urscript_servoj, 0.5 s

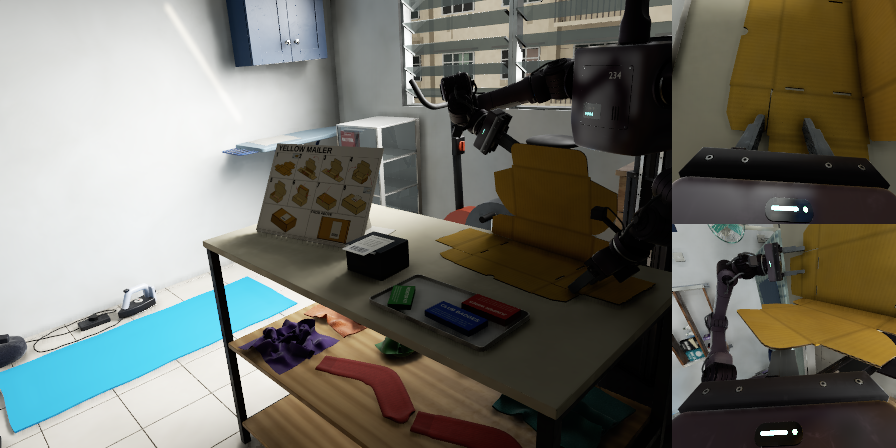R joints 65 45 -55 109 -71 36 141, 386 0 1055, -34 80 -49, 13 -48 -87, 0. L joints 42 80 -66 102 -47 20 35, 433 284 818, 17 -61 -78, -97 -26 0, 55. Torso joints 699. Base. Camera 1218 1076 1337, -27 -91 -32, -94 32 -9
servoj([1.1360, 0.7907, -0.9600, 1.9046, -1.2342, 0.6238, 2.4650]) # right
rq_move(255) # right
servoj([0.7355, 1.3946, -1.1441, 1.7839, -0.8217, 0.3551, 0.6113]) # left
rq_move(129) # left
set_torso([0.699])
set_base([0.000, 0.000, 0.0000])

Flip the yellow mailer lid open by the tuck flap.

servoj([1.0879, 1.0659, -0.9736, 2.1054, -1.2310, 0.8389, 2.3947]) # right
rq_move(254) # right
servoj([0.7189, 1.3723, -1.1619, 1.7766, -0.8042, 0.3242, 0.6059]) # left
rq_move(126) # left
set_torso([0.698])
